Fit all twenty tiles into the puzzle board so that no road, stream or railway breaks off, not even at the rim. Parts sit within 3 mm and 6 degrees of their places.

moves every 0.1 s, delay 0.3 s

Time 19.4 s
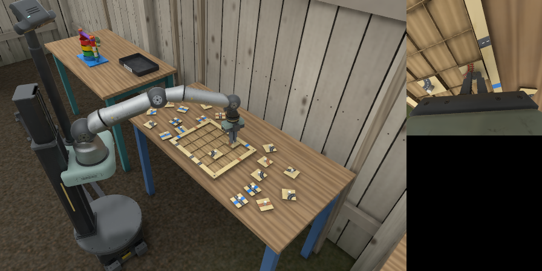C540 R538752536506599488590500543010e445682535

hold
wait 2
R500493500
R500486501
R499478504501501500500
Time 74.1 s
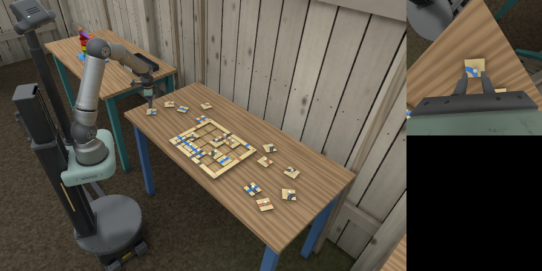C540 R419745612500600500489500599030e383629551

R500500500
R500501500
R500506500
R500512500
R500517500
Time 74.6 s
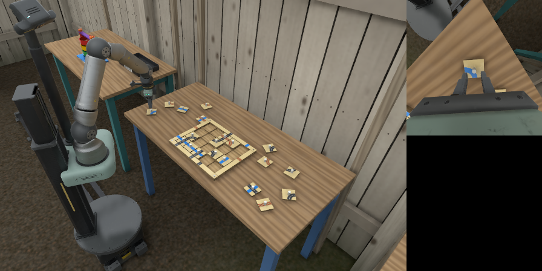C540 R418746612500600500489500599030e383630551

R500518500
R500514500500500499500
R500508500
hold
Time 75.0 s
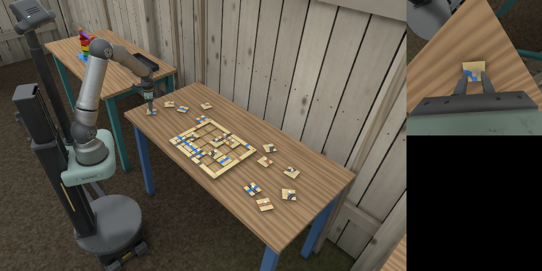C540 R418752612499600500489500599030e385631554

R500501500
R500500500500500500470
hold
hold
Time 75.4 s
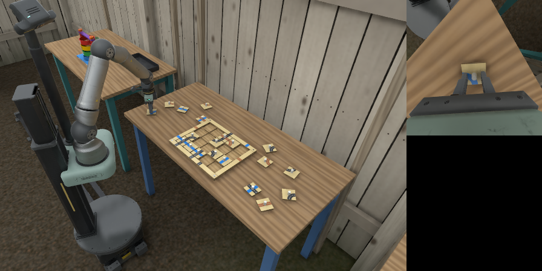C540 R418755612500600500489500599030e386633556

hold
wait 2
R500493500
R500486499
R503478496500498500500
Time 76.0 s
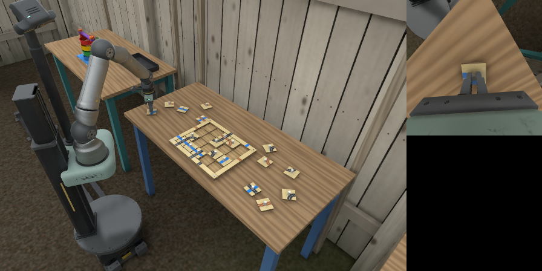C540 R418755612500600500489500599010e386633556

R507473491500495500500
R517473479500488500500
R528478465500482500500
R536487455500476501500
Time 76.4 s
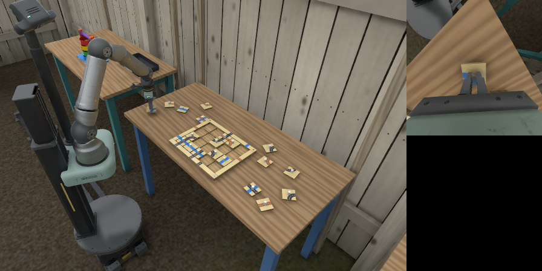C540 R419747611500600500487500599010e384630552

R540495449500473500500
R542499447499472500500
R542500447499471500500
R542500447500471499500
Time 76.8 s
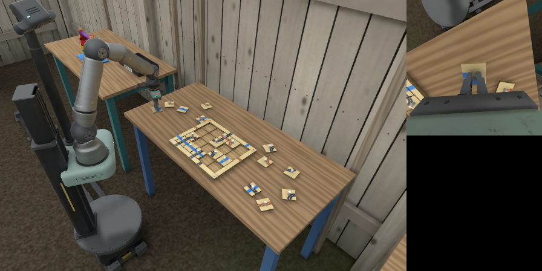C540 R432739595500600501458499591010e385626541

R542500446500471499500
R542500447500471499500
R543501447499471500500
R543500447499472500500
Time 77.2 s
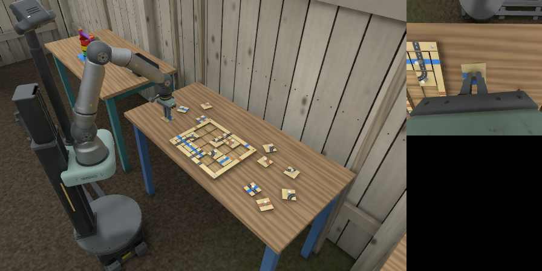C540 R451739571500600501424500565010e391625531

R542500447500472499500
R542500447500471499500
R542500448500471499500
R542500447500471500500
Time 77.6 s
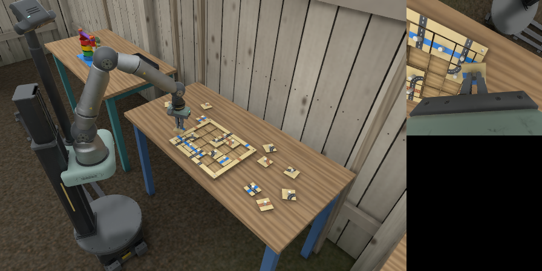C540 R470739548500600500404500527010e399628523

R542500447500471500500
R542500447500472499500
R542500448500472499500e525522476
R539501451500473499500
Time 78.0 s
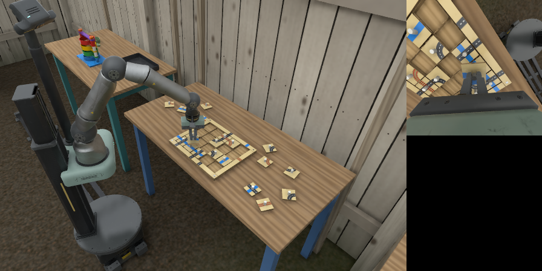C540 R488739524499600501401499484010e410633513

R535504457499476499500
R526508467499482499500
R518512478500488500500
R510515488500493500500
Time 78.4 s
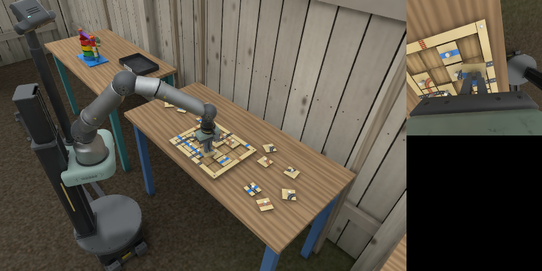C540 R506740502500600501416500446010e422643501

R504516495
R501512500
R500506500
R499503500
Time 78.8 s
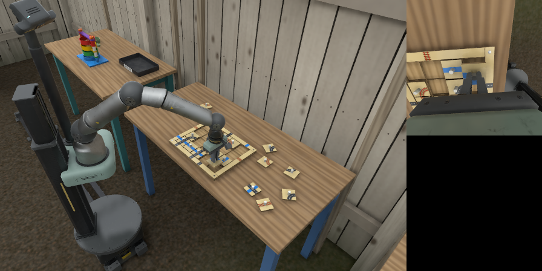C540 R513745494499600500426500433010e429652495

hold
R500500500
hold
hold
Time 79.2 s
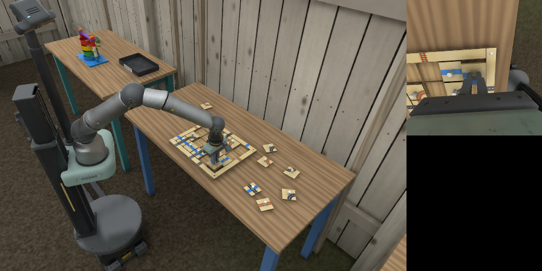C540 R513748494500600500426500433010e430653495

R501503500
R501506499
R501507499
R501507499
R501507499
R500506499
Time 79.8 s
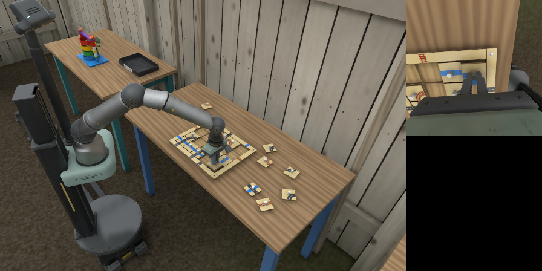C540 R513749493500600500426500433010e430654495

R499504500
R500502500500500500521
hold
hold
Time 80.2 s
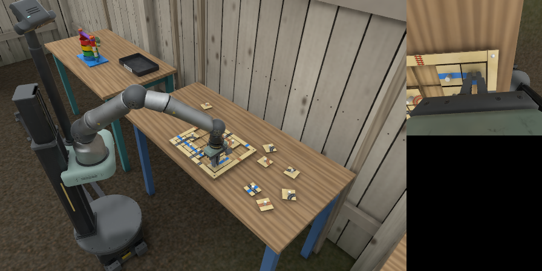C540 R513752493500600500426500433010e431655494

hold
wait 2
R500493500
R500486500
R503477497499499498500
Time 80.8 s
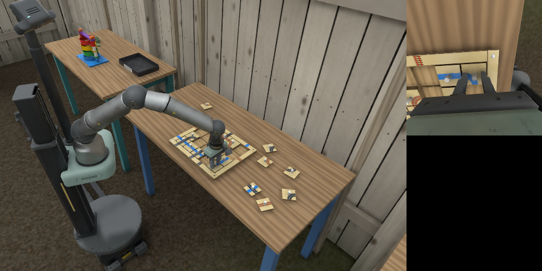C540 R513753493500600500426500433031e431655494

R508472492498498497500
R517472481497497494500
R528477471495495490500
R536486462492493487500
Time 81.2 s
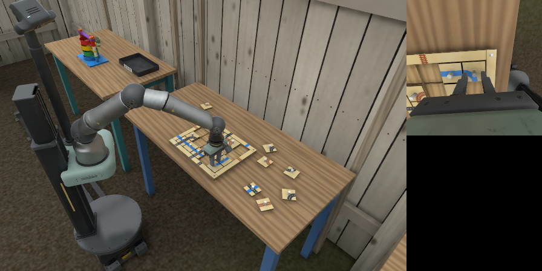C540 R514747493501600500426500433031e430653494

R540494457490493486500
R542499454489493485500
R542500454489492485500
R541502455489492485500
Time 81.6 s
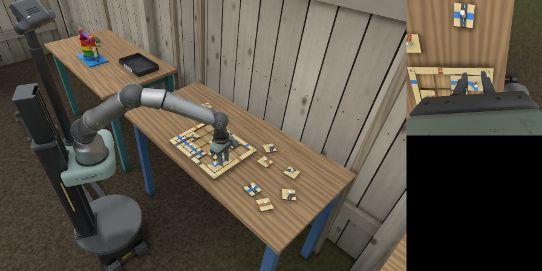C540 R525737481515599492432505427031e430654492

R540504456488493485500
R538507459488493486500
R534512462488494488500
R527515468490496490500
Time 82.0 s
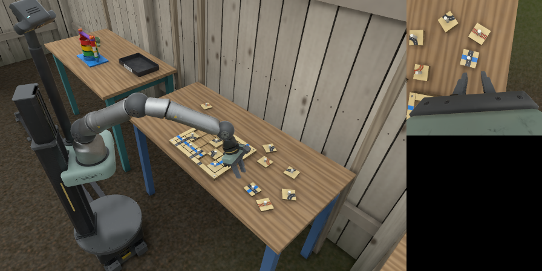C540 R543737461537591480442506419031e434662487

R520515477493497492500
R512512486495498494500
R506508493
R502503499499499499500
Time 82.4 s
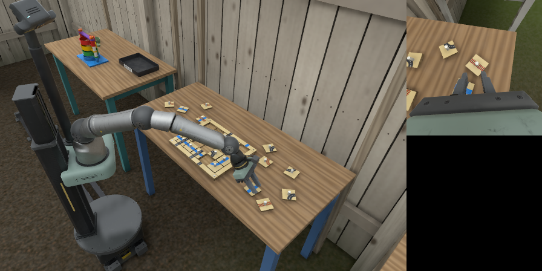C540 R557741445554579470450501414031e440674483

hold
hold
hold
R506506497
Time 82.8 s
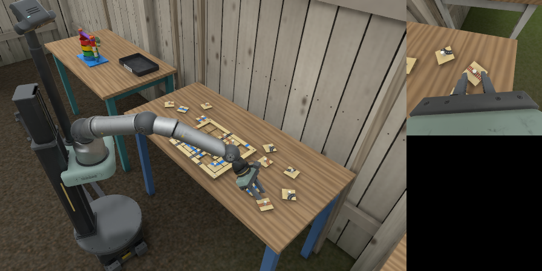C540 R561744441559574468452500412031e441679482

R511513494
R511519494
R508517495
R506513497
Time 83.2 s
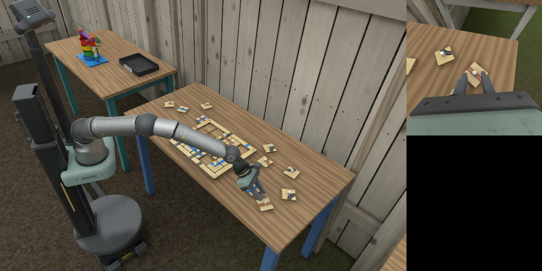C540 R562746440559574468452500412031e442681482

R503508499
R501503500
hold
hold
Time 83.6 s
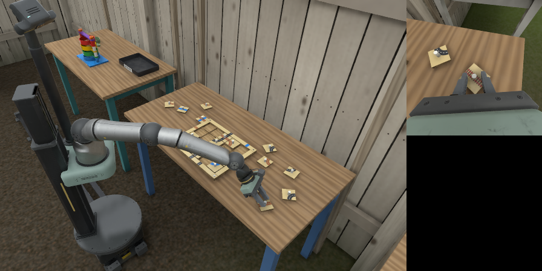C540 R566753438559574468452500412031e445692481

R500500500500500500469
hold
hold
hold
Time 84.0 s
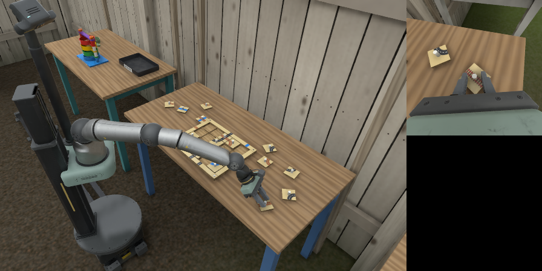C540 R566753438559574468452500412031e446693481

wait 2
R500493500
R500486500
R499477503500501500500
R497472508500503500500
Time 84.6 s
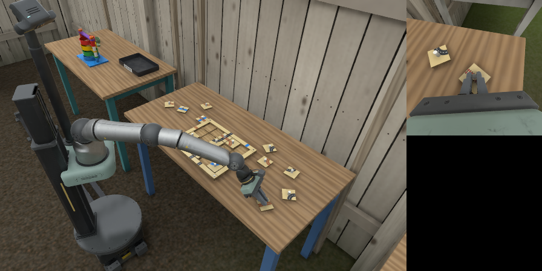C540 R566753438559574468452500412010e446693481

R493473520500506500500
R490478531500509500500
R487487541500512500500
R483495545500514501500
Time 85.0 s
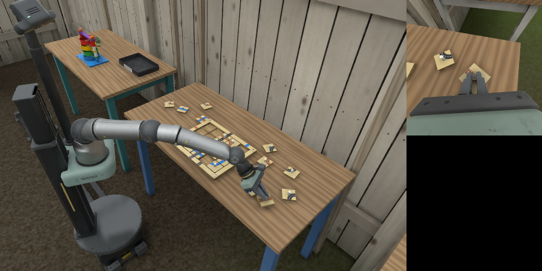C540 R565744440558574467450500413010e445687482

R481499547500515501500
R481499548500515500500
R481500550500515500500
R480501551500515501500
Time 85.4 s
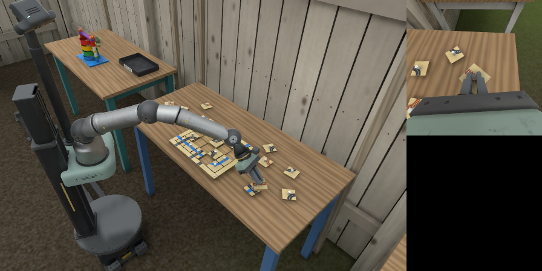C540 R560738456552574458436500423010e443672497

R479501552500515501500
R478500552500515501500
R478500553500514500500
R478501554500514500500
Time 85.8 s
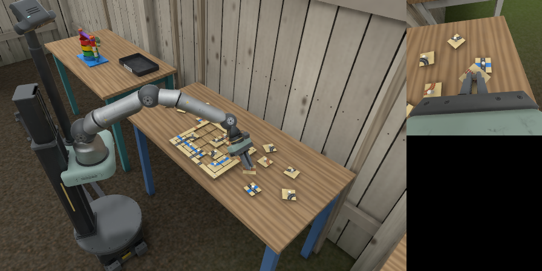C540 R551738478541574447421500439010e441666517

R477501556500515501500
R476501556500515501500e496510535
R476500557500514500500
R476500559500514500500
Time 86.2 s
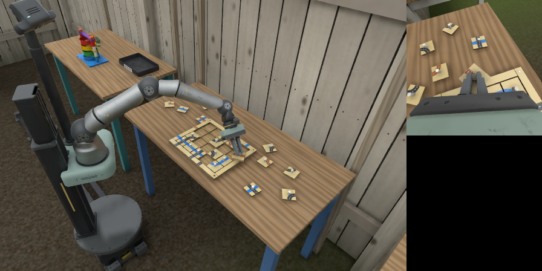C540 R541738501529574439409501458010e438666533

R476501559500515501500
R476500559500515501500
R477501556500513500500
R480503550500512500500
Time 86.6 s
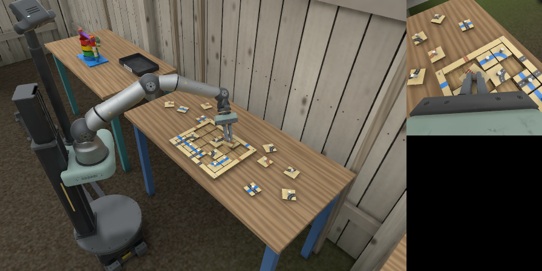C540 R530738526515574435402501478010e436671547

R485508539500509501500
R490514526501506501500
R494516513500504500500
R498515505
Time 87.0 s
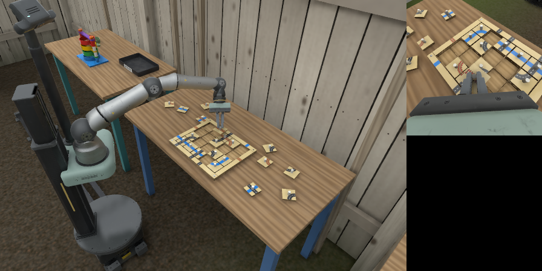C540 R520738551501574433400501499010e436682557

R500512502
R500507500
hold
hold
